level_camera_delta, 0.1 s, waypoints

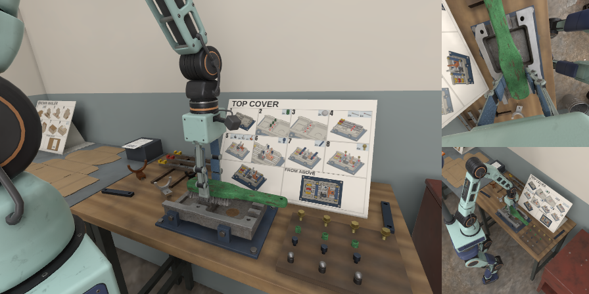R -43 274 495, -1 100 1, -45 0 -89, 51. Base. Camera 360, -2 34 94, 100 6 0

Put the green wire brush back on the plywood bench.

R504504499499500499488 B500500500
